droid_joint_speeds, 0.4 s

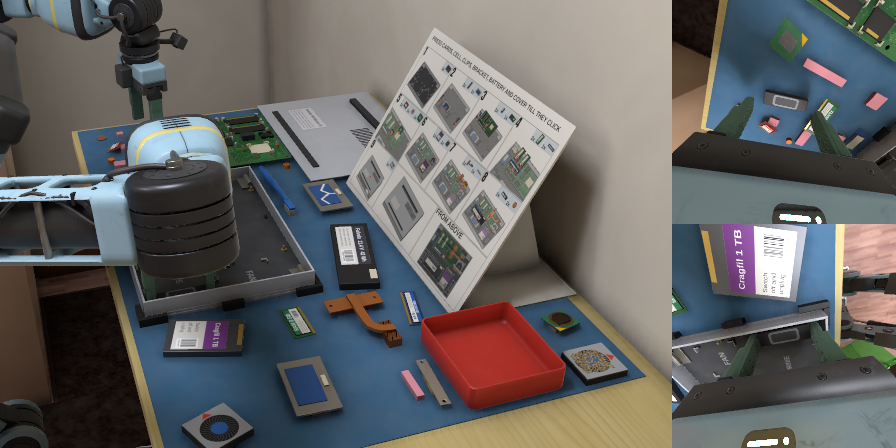R joints 136 41 -108 132 -88 76 -1, 374 -148 29, 1 1 -100, -100 -2 -1, 69. L joints 126 78 -93 121 -89 91 56, 419 385 51, 0 1 -100, 23 -97 -1, 80. Torso joints 341. Base. Camera 223 -1200 734, 29 82 -50, 94 -33 1

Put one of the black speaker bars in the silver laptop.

[0.00, 0.00, 0.00, 0.00, 0.00, 0.00, 0.00, 0.46, -0.14, -0.01, -0.05, 0.01, -0.12, -0.15, 0.02, 0.27, 0.000, 0.000, 0.000, 0.000]
